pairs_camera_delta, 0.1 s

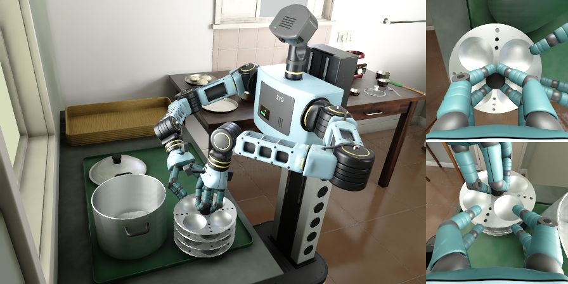R -62 148 1035, 38 86 -33, -87 21 -45, 50, tips 19 -33 131, 19 33 131, -19 34 131, -19 -33 131. L -22 180 973, -26 87 42, -26 -48 84, 0, tips 19 5 128, 19 -8 129, -19 -13 129, -19 10 130. Base. Camera 767, 4 -87 -49

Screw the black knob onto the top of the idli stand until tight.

R: position x=+2 y=+0 z=-2 rotation rx=-0.3 ry=-0.3 rz=-0.2 grip=-1 thumb thumb_x=+0 thumb_y=+0 thumb_z=+0 index index_x=+0 index_y=+0 index_z=+0 middle middle_x=+0 middle_y=-3 middle_z=+0 ring ring_x=+0 ring_y=+1 ring_z=+0 | L: position x=-2 y=+3 z=+1 rotation rx=-0.4 ry=+6.3 rz=+4.0 thumb thumb_x=-1 thumb_y=-8 thumb_z=-4 index index_x=+0 index_y=+16 index_z=-8 middle middle_x=+0 middle_y=+19 middle_z=-9 ring ring_x=+0 ring_y=-19 ring_z=-10 | base forward=+0 left=+0 turn_left=+0.0
